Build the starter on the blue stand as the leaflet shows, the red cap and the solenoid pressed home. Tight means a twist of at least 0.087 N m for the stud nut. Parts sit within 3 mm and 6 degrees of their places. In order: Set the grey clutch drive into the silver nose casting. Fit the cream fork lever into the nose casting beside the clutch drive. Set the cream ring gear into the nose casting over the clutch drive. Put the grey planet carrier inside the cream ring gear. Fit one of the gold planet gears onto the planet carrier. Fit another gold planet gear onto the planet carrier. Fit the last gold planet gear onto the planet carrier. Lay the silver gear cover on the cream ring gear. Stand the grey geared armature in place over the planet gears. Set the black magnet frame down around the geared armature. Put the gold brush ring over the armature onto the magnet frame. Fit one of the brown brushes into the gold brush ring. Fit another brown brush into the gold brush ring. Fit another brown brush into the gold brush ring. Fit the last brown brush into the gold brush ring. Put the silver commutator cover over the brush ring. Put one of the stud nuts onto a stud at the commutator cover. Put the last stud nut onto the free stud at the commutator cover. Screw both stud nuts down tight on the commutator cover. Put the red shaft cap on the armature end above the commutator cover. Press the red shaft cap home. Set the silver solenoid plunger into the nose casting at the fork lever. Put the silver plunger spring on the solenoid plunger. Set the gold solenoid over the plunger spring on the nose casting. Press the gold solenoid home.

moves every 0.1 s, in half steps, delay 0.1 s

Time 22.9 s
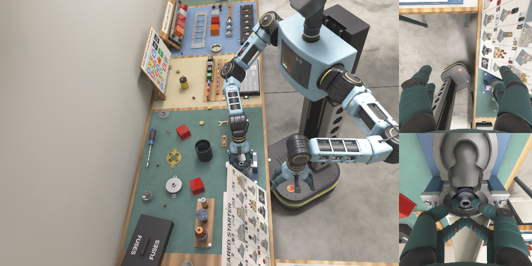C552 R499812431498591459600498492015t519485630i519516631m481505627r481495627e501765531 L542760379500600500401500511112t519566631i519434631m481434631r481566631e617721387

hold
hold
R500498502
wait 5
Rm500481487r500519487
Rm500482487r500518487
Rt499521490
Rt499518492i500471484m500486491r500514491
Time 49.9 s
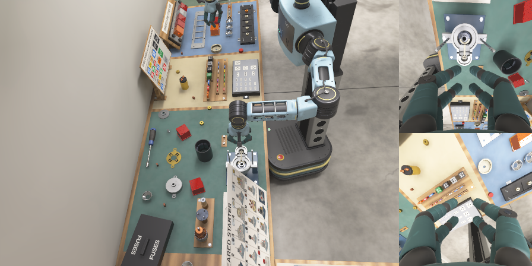C552 R483760629500600500559500581026t519479631i519521631m481521631r481479631e534728681 L500778446499599516400498507013t518514631i519485631m481486631r481514631e578723436

L502498500
hold
Lt500498500i500502500m500501500r500498500
L502516502t500496499i500506498m500506498r500493498
L502542502t500499500i500501500m500501500r500499500
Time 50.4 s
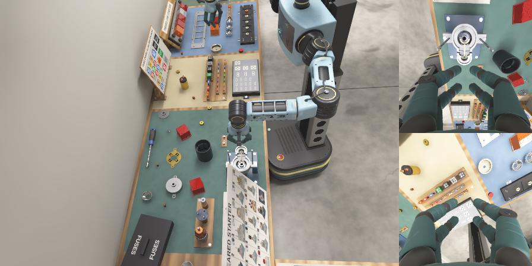C552 R483760629500600500559500581026t519479631i519521631m481521631r481479631e534728681 L500777445499599516400498507013t518514631i519485631m481486631r481514631e578723436

L502576500500502498500
L502606500502502498500i500499501e484512504
L504620499502502498500e479510505
L504622499e474512504
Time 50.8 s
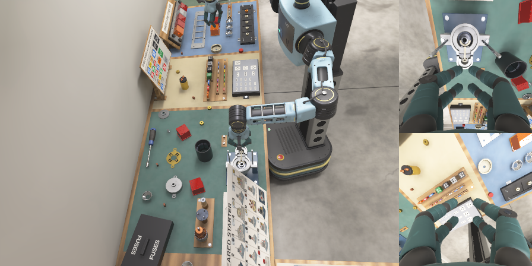C552 R483760629500600500559500581026t519479631i519521631m481521631r481479631e534728681 L500787446500599516400499507009t518513631i519487631m481487631r481512631e577724436

L504608499e474514504
L504586499500500500500e476516503
L504556499
hold
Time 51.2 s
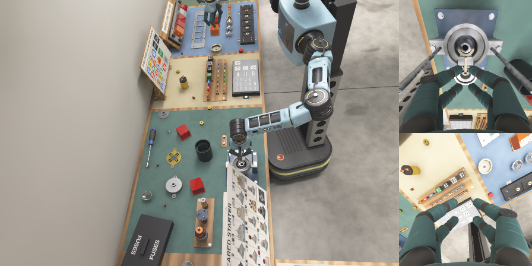C552 R483760629500600500559500581026t519479631i519521631m481521631r481479631e534728681 L500806445502598517400500508010t518513631i519487631m481487631r481513631e572727437

hold
L502502502
L502500502500500500500
hold
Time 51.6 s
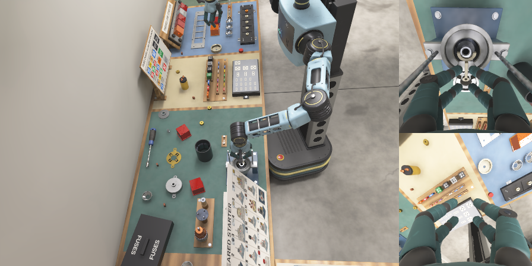C552 R483760629500600500559500581026t519479631i519521631m481521631r481479631e534728681 L501809445502599517400500508010t518513631i519487631m481487631r481513631e572727437

hold
L502502500
L502506498
L502510498
L502510498
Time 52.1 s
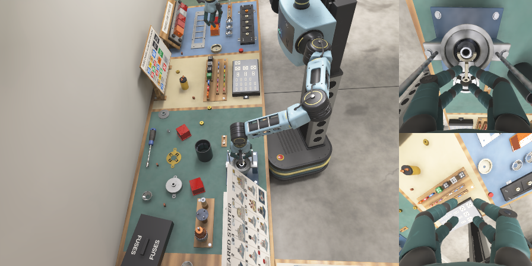C552 R483760629500600500559500581026t519479631i519521631m481521631r481479631e534728681 L501809445502598517400500508010t518513631i519487631m481487631r481513631e572727437

L502508498
L502504500
hold
L504502501
L506502501
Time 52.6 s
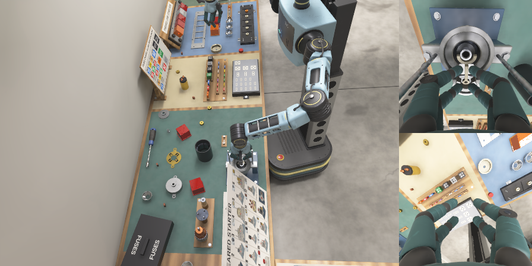C552 R483760629500600500559500581026t519479631i519521631m481521631r481479631e534728681 L501810445502599517400500508009t518513631i519488631m481487631r481513631e571727437

Li500499501
Li500498501
hold
Li500496501
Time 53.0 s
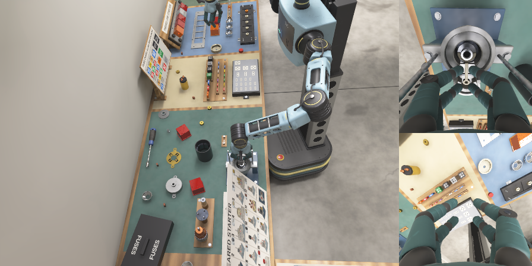C552 R483760629500600500559500581026t519479631i519521631m481521631r481479631e534728681 L501810445502599517400500508008t518513631i519489630m481487631r481513631e571727437

hold
Li500496502
Li500495502
L502490502
L502474500
L500450500i500495502
L500424500i500498501
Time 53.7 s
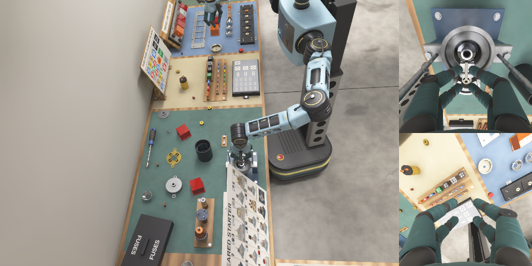C552 R483760629500600500559500581026t519479631i519521631m481521631r481479631e534728681 L501809445502599517400500508010t518513631i519487631m481487631r481513631e572727437

L500402502i500501499
L500384502i500503499
L502380502
L502384502
